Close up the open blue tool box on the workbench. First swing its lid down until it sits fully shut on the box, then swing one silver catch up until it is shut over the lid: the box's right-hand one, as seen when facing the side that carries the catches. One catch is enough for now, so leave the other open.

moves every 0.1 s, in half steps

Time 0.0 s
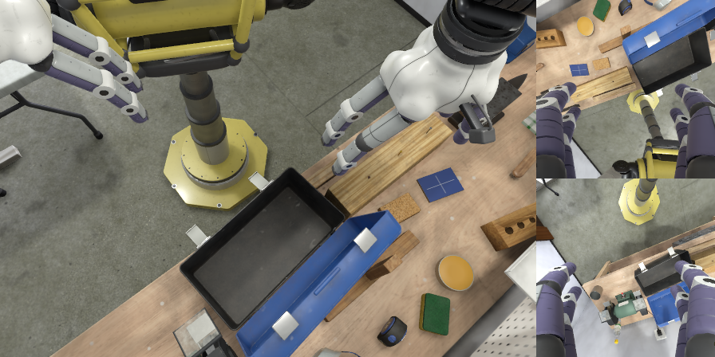C569 R423623326500600500597500525202t529383735i529616735m471616735r471384735e330577387 L562642325500600500403500475202t529617735i529383735m471383735r471617735e599591433

Rt500501500i500499500m500499500r500501500 Lt500499500i500501500m500501500r500499500
R504516501500498500500t500505500i500495500m500495500r500505500e492510484 L499504494500506500500t500495500i500505500m500505500r500495500e506510489
R513538500498496499500e482524468 L497508485500514500500e517526472
R521562496498496499500t500504500i500496500m500496500r500504500 L494514475502520501500t500496500i500504500m500504500r500495500e514530466
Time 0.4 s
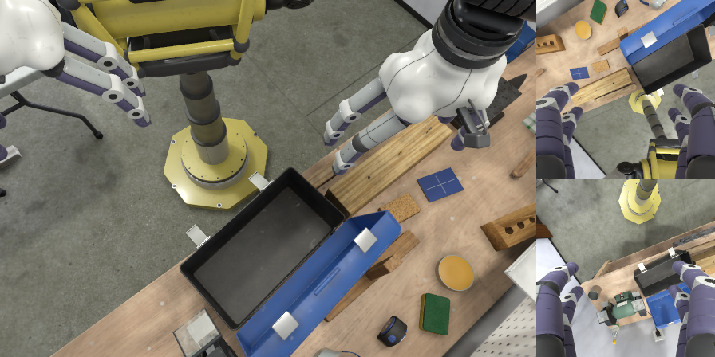C569 R425628326500600499596500527198t529388735i529611735m471611735r471389735e328580384 L562643323500600500402500482198t529612735i529388735m471388735r471612735e601593430

R525576497498494499500t500503500i500496500m500496500r500504500 L495518471502524501500t500497500i500504500m500504500r500496500e504522465
R530586501497492498500t500503500i500496500m500496500r500504500 L497516472500526503500t500497500i500504500m500505500r500495500e499516469
R532592502495490496500t500503500i500496500m500496500r500504500 L494516472500526503500t500496500i500504500r500496500
R534596499497490495500t500503500i500496500m500496500r500504500e481532460 L493518469500526503500i500504500m500504500r500496500
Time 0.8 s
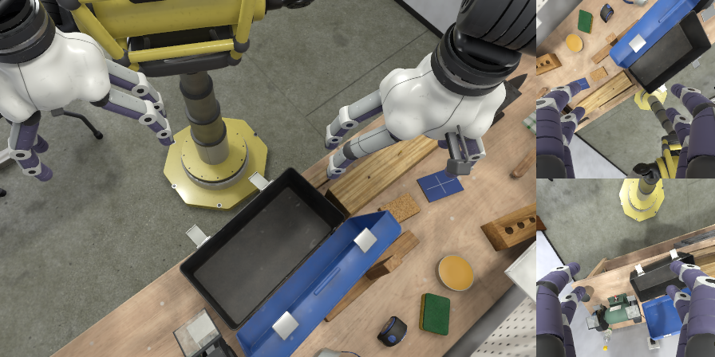C569 R431647326500600496595501533188t529392735i529606735m471606735r471394735e326583379 L561647317498600501400498501188t529607735i529394735m471394735r471606735e601597423

R532596495497492495500t500504500i500496500m500496500r500504500e482532461 L495518468499526502500t500496500i500504500m500504500r500496500
R534600496497490495500i500497499m500497499r500503499e489528466 L493518469499526502500i500504500m500504500r500496500
R534596499495490493500t500504499i500497499m500497499r500503499e494522472 L494516472500524500500t500496500i500504500m500504500r500496500
R535598497495490493500t500503500i500496500m500496500r500504500e497522472 L494516472500526500500i500504500m500504500r500496500
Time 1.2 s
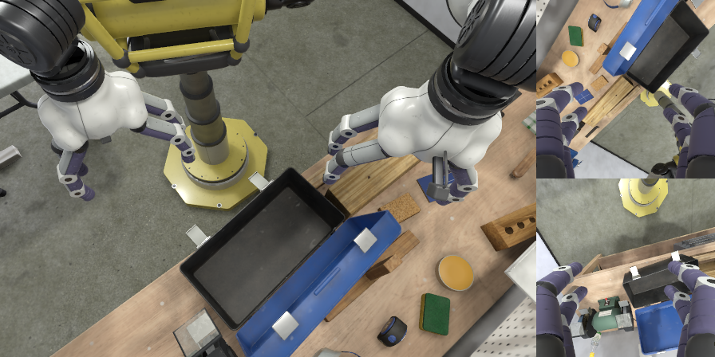C569 R439668325503600493592500539178t529398734i529601734m471601734r471399734e325588372 L559650311497600502402497522178t529603735i529399735m471399735r471600735e599601416

R531596493495490493500t500504500i500495500m500495500r500505500e499524472 L493518469499526502500t500496500i500503500m500504500r500496500
R532596495495488493500t500503500i500495500m500495500r500505500e502524471 L495518471499526502500i500503500m500504500r500496500
R535596494494488495500t500504500i500495500m500495500r500505500e506524469 L494518472499526502500t500496500i500503500m500504500r500496500
R533598490494488495500t500508500i500495500m500495500r500505500e509526469 L492516471499526502500t500492500i500503500m500504500r500496500
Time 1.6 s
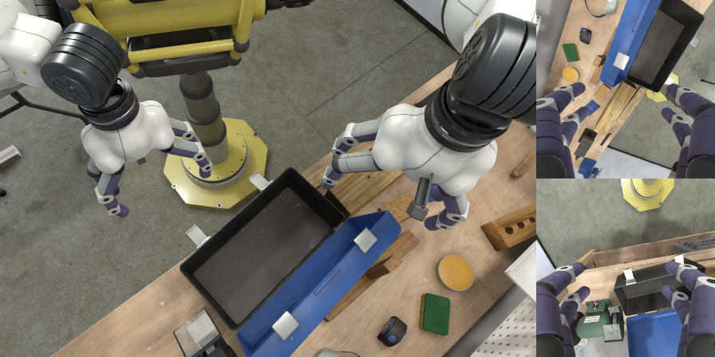C569 R446689323506599489588500547168t529402735i529595735m471595735r471405735e328593365 L558654305496600503409495542169t529598735i529403735m471404735r471596735e598604410

R531598489493486492500t500504500i500495500m500495500r500505500e509528469 L493516469499524502500t500496500i500505500m500504500r500496500
R530596488493486492500t500508500i500495500m500495500r500505500e508528468 L493518469499524502500t500493500m500504500r500496500
R531594486492486494500t500503500i500495500m500495500r500505500e512528466 L492516471499526502500t500498500i500505500m500504500r500496500
R532592485491484493500t500503500i500495500m500495500r500505500e513530467 L495516471500526500500t500493500m500504500r500496500
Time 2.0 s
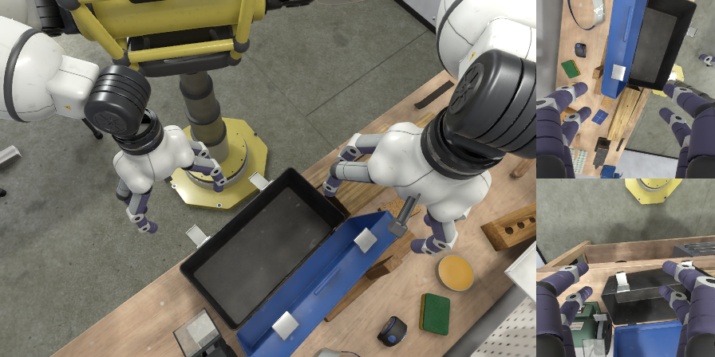C569 R453710320510598486583500556154t529410735i529589734m471589734r471411734e332599358 L556657298495600504420494559157t529591735i529408735m471409735r471591735e595607403

R529586482491484493500t500502500i500495500m500495500r500505500e511530470 L495518471500524500500t500498500i500505500m500504500r500496500
R521570483492486494500i500495500m500495500r500505500e507526475 L494516472499522502500t500493500m500504500r500496500
R517554485494488495500t500503500i500496500m500496500r500504500e505520481 L494514475499522502500t500499500i500504500m500504500r500496500
R510532490497492495500t500504500e499512489 L497510485500514500500t500499500i500504500m500504500r500496500
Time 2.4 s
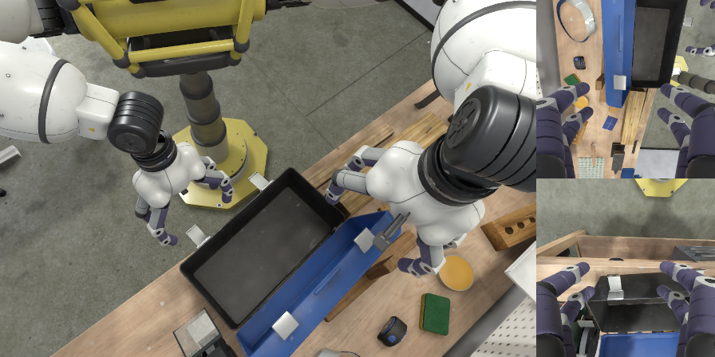C569 R458724317514597482577501564146t529413735i529584734m471584734r471416734e336604352 L555661292495600505431492572148t529586735i529412735m471413735r471586735e592611397

R504512495t500504500e495504496 L498504493498504499500t500499500i500504500m500504500r500496500
R500500500t500501500i500498500m500498500r500502500e494500501 Li500504500
R499498502498500499500t500503501i500493501m500493501r500507501e496500502 L500498503t500497500
Rt500501500i500499500m500499500r500501500 L502500501500500500500i500506500m500506500r500494500
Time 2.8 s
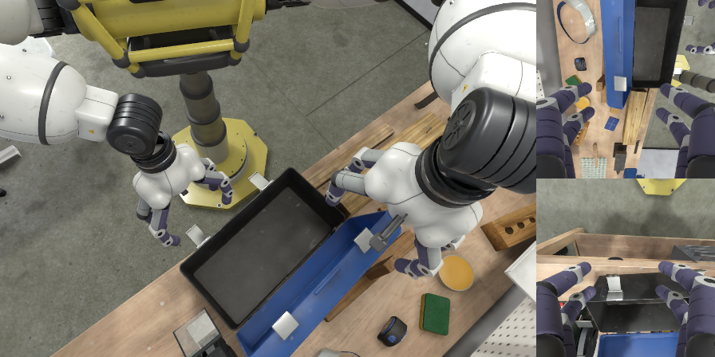C569 R458725317516597482576500565138t529416735i529580735m471580735r471420735e335605352 L555661292495600505431493573142t529584735i529417735m471416735r471583735e591611396

Rt500501500i500502500m500502500r500498500 Lt500501500i500500499m500501500r500499500
R501500498 Lt500497500i500506500m500507500r500494500
Ri500502500m500502500r500498500 Lt500499500i500498500m500498500r500503500
R501504498t500506500i500495500m500495500r500505500 L500506500t500500499i500501500m500500499r500501500
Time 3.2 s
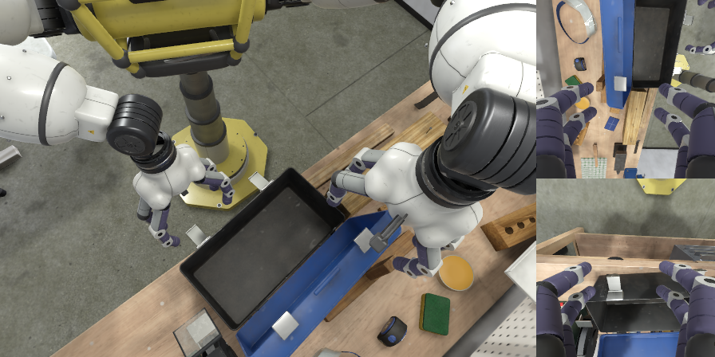C569 R458725317516597482576500565141t529417735i529583735m471583735r471417735e335605352 L555661292495600505432493573137t529582735i529420735m471420735r471580735e591611396

R502518497i500495500m500495500r500505500 L501524498t500499500i500498500m500497500
R504534495i500495500m500495500r500505500 L502542497t500499500i500501500m500501500r500499500
R506546492t500502500i500495500m500495500r500505500 L504554495t500495500i500506500m500506500r500494500
R509548489i500495500m500495500r500505500e521514486 L504556495i500503500m500504500r500496500
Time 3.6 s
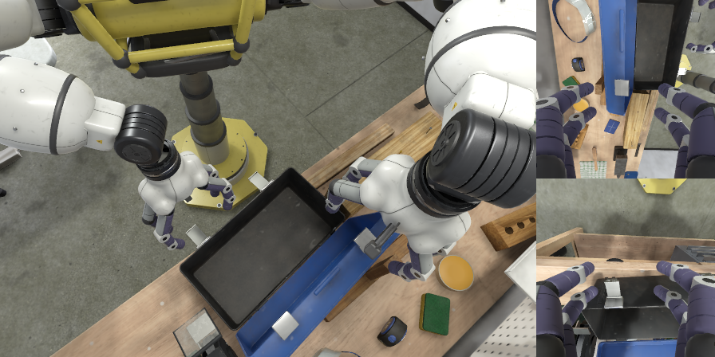C569 R460732315515597482576500565128t529423735i529576735m471576735r471424735e337608349 L556670291496600505432493573132t529580735i529422735m471422734r471578735e594614396

R509548489t500502500i500495500m500495500r500505500e523512487 L502554497t500493500i500508500m500508500r500493500
R510544490t500503500 L501552498t500497500i500502500m500502500r500497500
R511538489t500504500 L500552500t500498500i500502500e519512505
R510532487 L499548502t500499500i500503500m500503500r500497500
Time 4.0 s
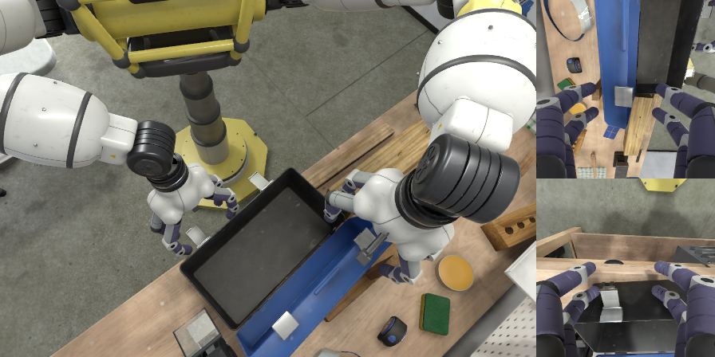C569 R462742313515597482576500565121t529426735i529573735m471573735r471427735e342611346 L556682291496600505432493573124t529575734i529426735m471426734r471575735e598618396

R510524490t500501500i500496500m500496500r500504500 L498540503t500497500m500503500
R510514490t500504500i500491500m500491500r500509500 L495536506t500496500i500505500m500505500r500495500
R506506492t500502500i500497500m500497500r500503500 L492530507t500495500i500505500m500505500r500495500
R502502497t500501500i500503500m500503500r500497500 L489518511t500495500i500505500m500505500r500495500
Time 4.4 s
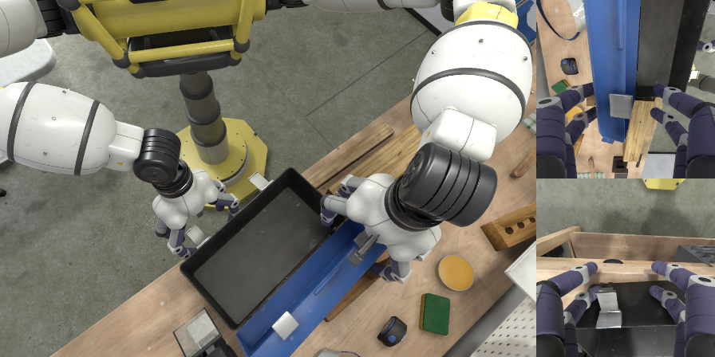C569 R464744311515597482576500565113t529429735i529567735m471567735r471433735e345614344 L555689292496600505432493573114t529570734i529431735m471431734r471569735e601620397

Rt500499500 L487502513t500495500i500505500m500505500r500495500
L488488516t500495500i500505500m500505500r500495500
L486480517500500503500t500495500i500501500m500501500r500495500
L481472521503500502500t500495500i500500499r500495500e494484511
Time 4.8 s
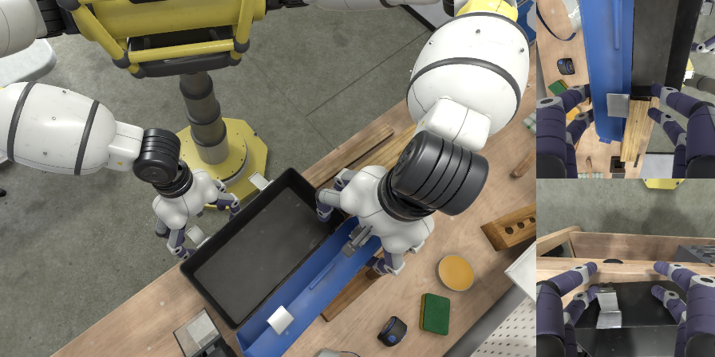C569 R464745311516597482576500565118t529428735i529572735m471572735r471428735e345614344 L552687296495600505432493573105t529564734i529433735m471433734r471564735e603619399

L477468523503500502500t500499500i500501500m500501500r500499500
L472470526503500502500t500496499i500510499m500510499r500493499
L472482532505500504500t500489498i500520498m500520498r500483497
L471492533505500504500t500483498i500527497m500527497r500475496
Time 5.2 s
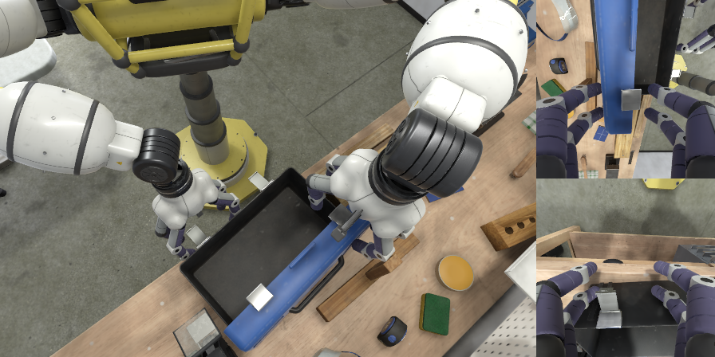C569 R464744311516597482576500565118t529428735i529572735m471572735r471428735e344614344 L546682302493600507432490572084t529555733i529445733m471446733r471551733e602616401

L470506532505500504500t500502501i500499501m500499501r500505501
L470520532505500504500i500488502m500488502e508500506
L471528531506500502500i500485502m500485502e503500505
Rt500501500i500499500m500499500r500501500 L471528531504500498500
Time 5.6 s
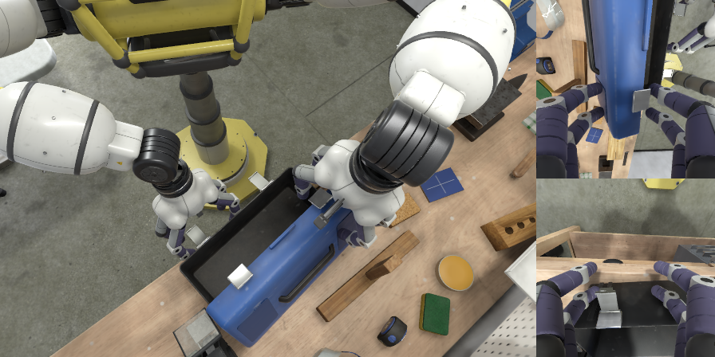C569 R464745311516597482576500565118t529428735i529572735m471572735r471428735e344614344 L539686309493599510432488572095t529560734i529439735m471439735r471560735e603615403

R497500498t500504500i500494500m500494500r500506500 L467526532499502489500t500502500i500497500m500497500r500503500
R495498496t500505500i500495500m500495500r500505500 L466522534494502482500t500504500i500497500m500497500r500504500
R495498496t500503500i500495500m500495500r500505500 L463522537489500476500
R495500496t500509499i500487499m500487499r500513499 L462526536484500472500t500503500i500498500m500498500r500503500e466452517
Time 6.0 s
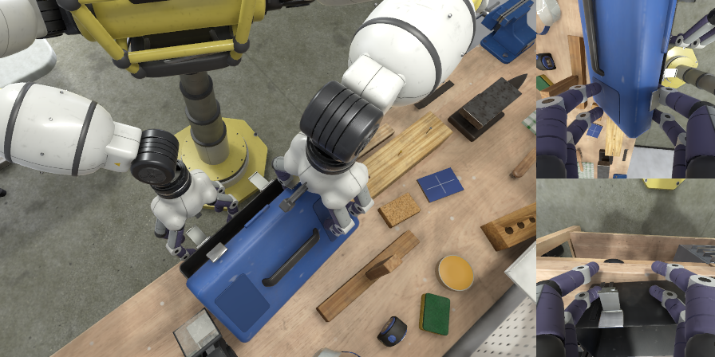C569 R463744310516597482576500565108t529433735i529566735m471566735r471434735e344614344 L532691316509600503431504572102t529564734i529436735m471436735r471563735e600611405

Rt500503500i500495500m500495500r500505500 L464528536482500471500
R497500498t500509499i500488499m500488499r500512499 L464528536482500471500t500501500i500498500m500498500r500502500
R500500497t500502500i500502500m500502500r500498500 L468532534481498472500
Rt500500501i500500501m500500501r500500501 L468536531481498472500t500502500i500498500m500498500r500502500
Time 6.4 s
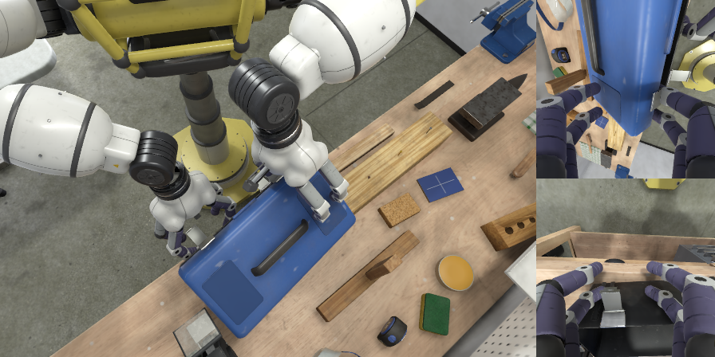C569 R462744310516597482576500565092t529440734i529558734m471558734r471442734e343614344 L526698323531594488434531569106t529567735i529435735m471435735r471565735e590600408

Rt500501501i500502501m500502501r500498501 L471538528481498475500r500502500e437460499
Rt500501500 L476538524484498478500t500502500i500497500m500497500r500503500e435466495
Rt500506499i500491499m500491499r500509499 L482534519488498483500r500503500e445476490
Rt500505500i500495500m500495500r500505500 L486530514493498487500t500504500i500495500m500495500r500505500e457488487
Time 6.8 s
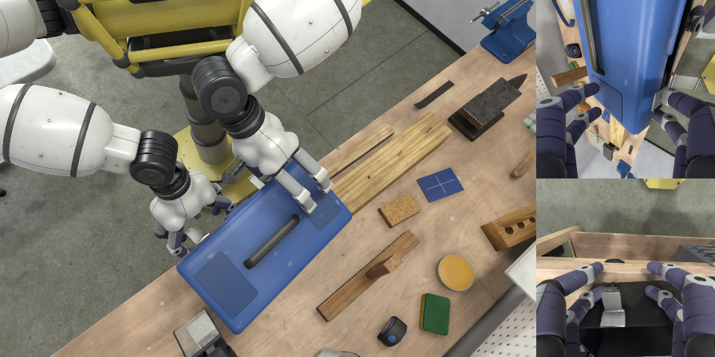C569 R462744310516597482576500565086t529443734i529555734m471555734r471445734e343614344 L522706327548585478440550563112t529570735i529432735m471432735r471569735e576592406

Rt500505500i500495500m500495500r500505500 L490524510r500505500e474496487
Rt500505500i500496500m500496500r500504500 L491520508t500506500i500494500m500493500r500508500
Rt500501500i500499500m500499500r500501500 L492512507505500504500i500495500m500495500r500506500
Rt500505499i500492499m500492499r500508499 L493510509506500505500t500506500i500494500m500494500r500507500
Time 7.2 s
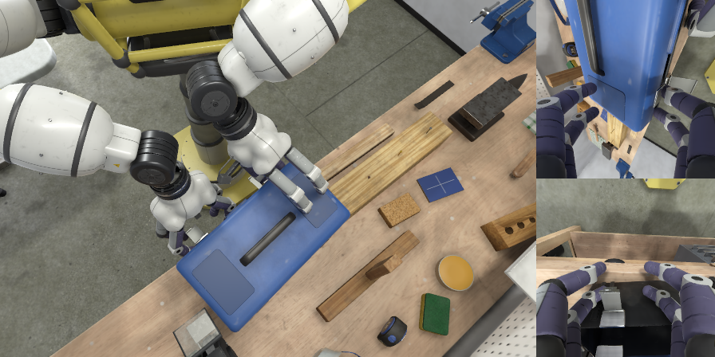C569 R463744310516597482576500565078t529448734i529551734m471551734r471449734e343614344 L520710329549584478441550563126t529578735i529426735m471426735r471577735e571592404

R498500499t500505500i500496500m500496500r500504500 L490506510506500505500r500505500
R497500498t500511500i500495500m500495500r500505500 L489504511505500507500t500503500i500495500m500495500r500503500
R496500499t500504501i500496501m500496501r500504501 L487502513505500509500r500500499
R495500503500498500500t500504500i500496500m500496500r500504500 L488500516509500512500t500499500r500499500
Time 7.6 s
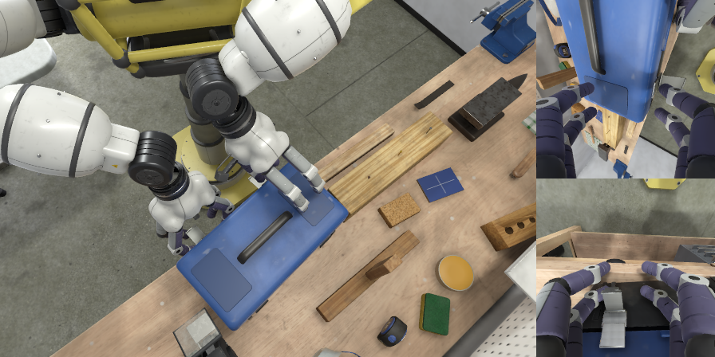C569 R462744310516597482576500565063t529456735i529545735m471545735r471455735e343614344 L517711332545588482439545565135t529582735i529421735m471421735r471580734e573593403

R493500505t500505500i500495500m500495500r500505500 L485494519512500520500t500498500
R489500504500498500500i500495500m500495500r500505500e493496505 L479486524515500527500t500498500
R490500503500498500500t500505500i500495500m500495500r500505500e491494505 L478478528517502531500
R489500501500498500500t500505500i500495500m500495500r500505500 L478474528520502533500t500499500
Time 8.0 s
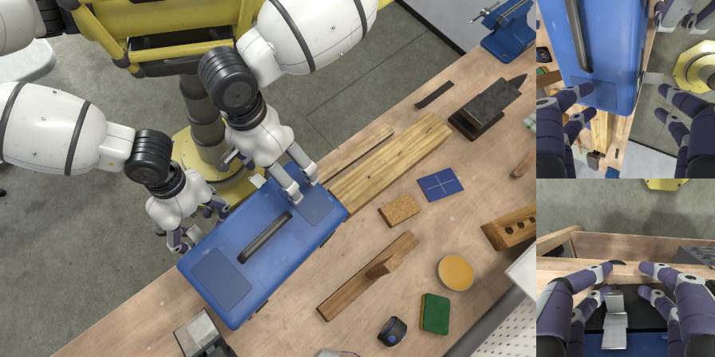C569 R460744310516597482575500566052t529462734i529539735m471539735r471461735e341614344 L512708338527596491433526570134t529580735i529421735m471421735r471580735e584597406

R487500500t500505500i500495500m500495500r500505500 L479472527521502534500e567534515
R487500500502498501500t500505500i500495500m500495500r500505500 L481474524520500533500
R487500500t500505500i500495500m500495500r500505500 L483478522520500533500
R488500499500498500500t500505500i500495500m500495500r500505500 L488486516518500532500
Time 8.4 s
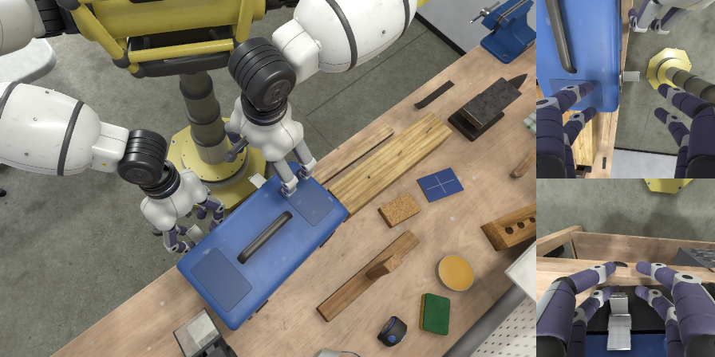C569 R457744311516597482574500567039t529469734i529533734m471533734r471467734e338614344 L507702343503600504431499572133t529580734i529421735m471421735r471580735e598605409

R490502497500498500500t500505500i500495500m500495500r500505500 L494500508516500528500
R487500497t500505500i500495500m500495500r500505500 L498510506514502521500
R487500497t500504500i500495500m500495500r500505500 L498514503509500515500
R488500496500498500500t500505500i500495500m500495500r500505500 L500514500
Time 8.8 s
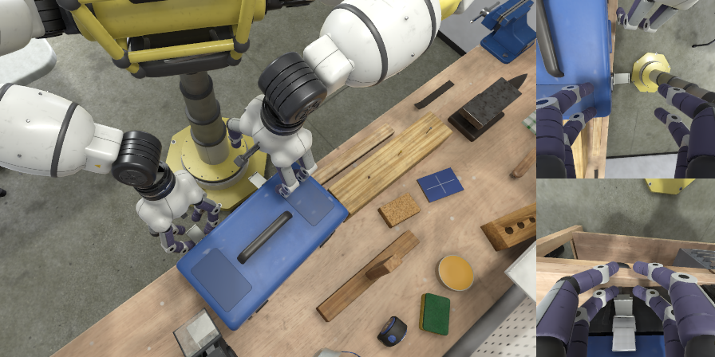C569 R455744310517597482573500568027t529475734i529527734m471527734r471473734e335615345 L505704345489599511432484572133t529580735i529421735m471421735r471580735e607614408

R490500497i500495500m500495500r500505500 L500516500
R491500498i500495500m500495500r500505500 L500514500
Rt500503499i500494498m500494498r500506498 L500512500e498500499
Rt500500501i500499500m500499500r500501500 L500512500e500502500
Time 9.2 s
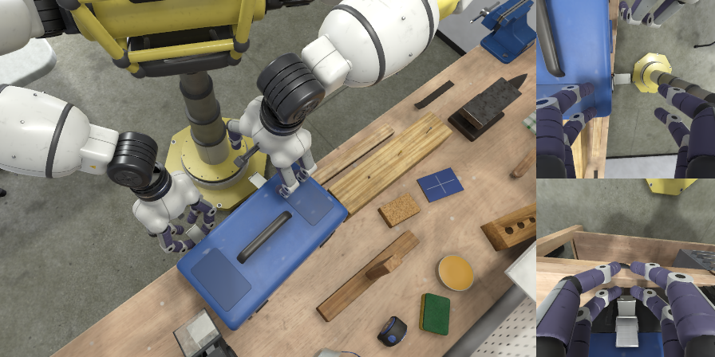C569 R453744310517597482573500569017t529479734i529521734m471521734r471479734e333615344 L505705345490599510432486572133t529580735i529422734m471421734r471580735e607614408

Rt500504499i500496499m500496499r500504499
Rt500499500i500501501m500501501r500499501 Li500498500
R500496500t500503500i500497501m500497501r500503501
R499486502t500503499i500496499m500496499r500504499e501488508
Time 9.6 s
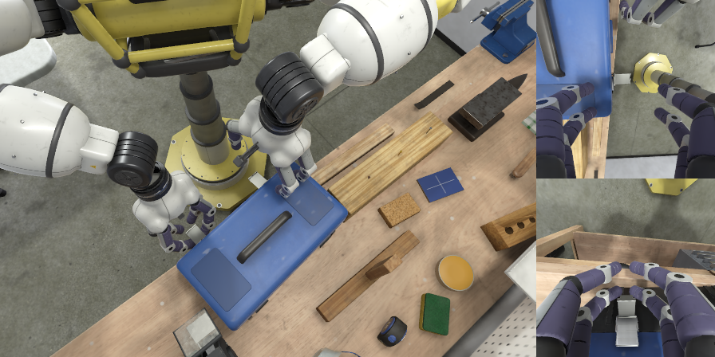C569 R453744310517597482573500568014t529481734i529520735m471520735r471480735e333615345 L505705345491599509431487572133t529580734i529422734m471421734r471580735e606613408

R498476503t500504500i500496500m500496500r500504500
R498466503t500504500i500496500m500496500r500504500 Lm500498500
R499462502t500503501i500497501m500497501r500503501 Li500497500
R501462498t500504500i500496500m500501500r500504500
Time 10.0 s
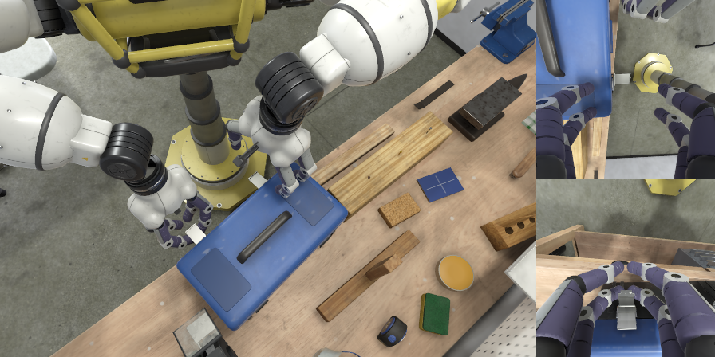C569 R453736310517597482573500569004t529486734i529515735m471516735r471485735e331612347 L505705345491599509431487572133t529580734i529421734m471421734r471580735e606613408

R502464497t500504500i500495500m500501500r500505500e501486511 Li500497501
R505468494t500504500i500495500r500505500 Lm500498501
R508472493t500499500i500499500m500499500r500501500
R509478492t500505497i500491496m500490496r500508496 L501510498505502504500
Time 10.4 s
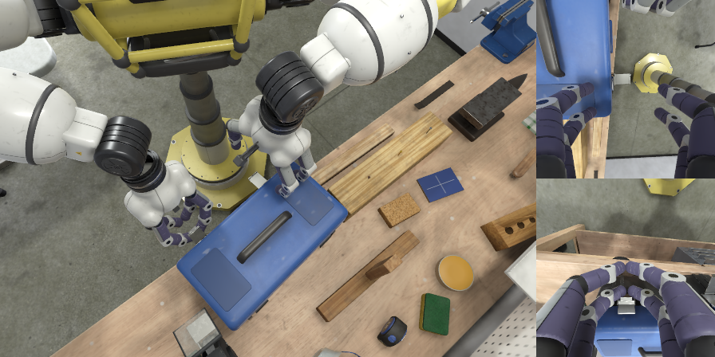C569 R453730309517597482573500568000t529488734i529512735m471516734r471489734e330610349 L505705345491599509432487572133t529580734i529421735m471421735r471580735e606613408

R509484492t500507497i500490496m500489496r500509496 Li500497500
R509488489t500514494i500481491m500480492r500518491 Li500496500
R507494491t500507498i500490496m500490497r500509497
R507496491t500501500i500498499m500499500r500501500
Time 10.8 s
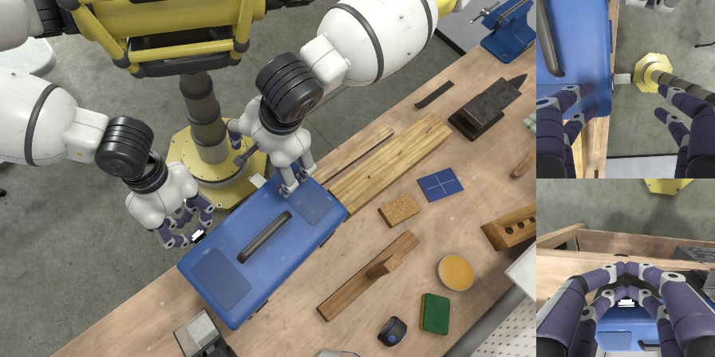C569 R455727308517597483573500568000t529490734i529510734m471512733r471491733e332610348 L505705345491599510432487572133t529580734i529421735m471421735r471580735e606613408

R506498492i500499499r500501500 Lm500497500
R506496492t500501499m500500499r500501499
R505496494t500501499m500499499r500501499 L501508498t500501500i500495500m500496500r500501500
R495492506 L501496498i500494500
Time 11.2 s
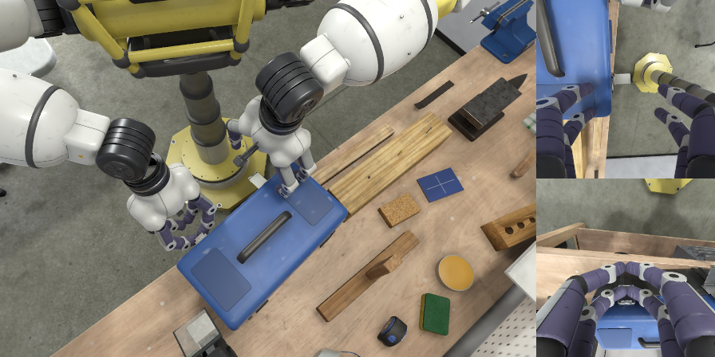C569 R456726306517597483573500568000t529489734i529512734m471513733r471490733e333611348 L505705345491599510432487572134t529580735i529420735m471420735r471580735e606613408

R482486519e485482516 L501478498t500507500i500488500m500489500r500507500
R473468527t500498500i500501500m500501500r500498500 L500454500t500510500i500487499m500488500r500510500
R471450528t500493501i500507501m500505501r500492501 L499434502t500506500i500496500m500495500r500507500e493480512
R468434521t500485500i500521501m500519501r500478501 L499430502t500517500i500489500m500488500r500515500e488476516
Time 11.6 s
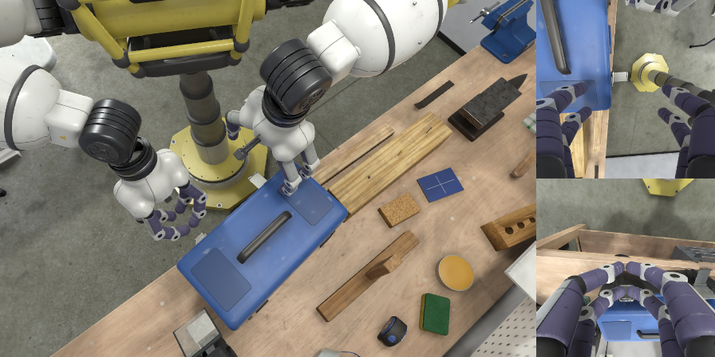C569 R451718312517597482573500568006t529484734i529515734m471516734r471485734e327607352 L505695345489599511432484572155t529589735i529408735m471409735r471589735e606612410

R467424512t500492500i500509500m500507501r500490501 L500432500t500505500i500498500m500497500r500505500e486476512
R468422508t500485500i500515500m500514500r500485500 L500446500t500515500i500488500m500487500r500514500
R472430503t500492500i500505500m500505500r500495500e473484525 L498462499t500519500i500480500m500480500r500521500
R479448501t500483500i500516500m500517500r500483500 L500484500t500517500m500480499
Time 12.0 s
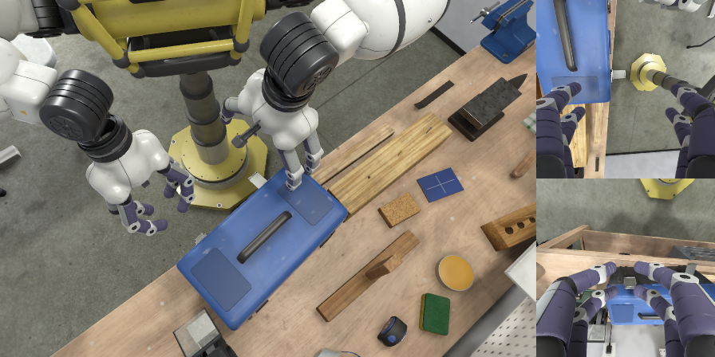C569 R444702313518597482573500568037t529468734i529531735m471531734r471469734e318603359 L505684345489599511432484572198t529612735i529388735m471389735r471612735e604608412

R487464500t500476500i500524500m500525500r500475500
R493482499t500469500i500533500m500533500r500466500 L500502500t500503500
Rt500465500i500537500m500537500r500463500 Lt500501500
Rt500464500i500538500m500538500r500462500
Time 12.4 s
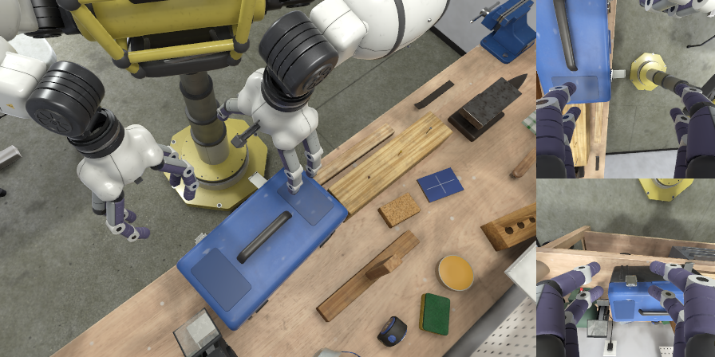C569 R443699313517597482573500568115t529429735i529570735m471570735r471430735e316602360 L505684345489599511432484572202t529617735i529383735m471383734r471617735e604608412

Rt500466500i500538499m500537499r500463499
R500500500t500464500i500535500m500538500r500463500
Rt500473500i500528499m500523500r500477500
Ri500517499m500516499r500484499
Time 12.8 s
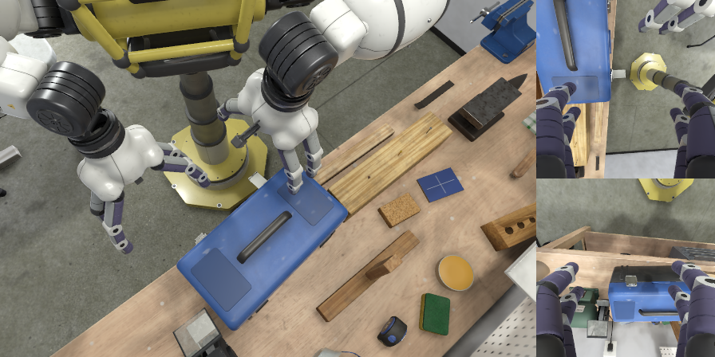C569 R443699313517597482573500568202t529386735i529613735m471612735r471388735e316602360 L505684345489599511432484572202t529616735i529383735m471383734r471617735e604608412

Rt500500501
Rt500498500
Rr500499500
Rt500497499
